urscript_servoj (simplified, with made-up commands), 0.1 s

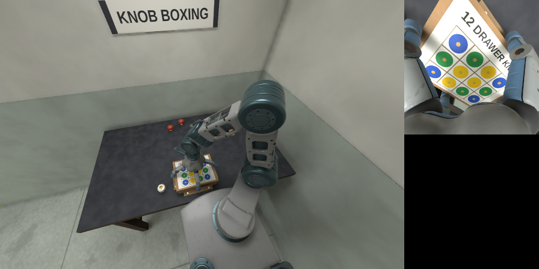R joints 51 -104 9 137 -1 34 146, 319 87 58, -1 1 -100, -5 -100 -1, 160, tips 0 -114 144, 93 0 157, 0 115 143, -91 0 158. Torso joints 573. Base. Camera 13 140 741, 61 -19 -77, -30 -95 0
servoj([0.8953, -1.8205, 0.1605, 2.3939, -0.0230, 0.5853, 2.5545])
rq_move(0)
set_thumb([0.000, -0.114, 0.144])
set_index([0.093, 0.000, 0.157])
set_middle([0.000, 0.115, 0.143])
set_ring([-0.091, 0.000, 0.158])
set_torso([0.573])
set_base([0.000, 0.000, 0.0000])

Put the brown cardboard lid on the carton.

servoj([0.9432, -1.8746, 0.2110, 2.3687, -0.0104, 0.5596, 2.5550])
set_thumb([-0.001, -0.110, 0.147])
set_index([0.079, -0.001, 0.162])
set_middle([-0.002, 0.108, 0.148])
set_ring([-0.078, -0.001, 0.162])
set_base([0.000, 0.000, -0.0002])
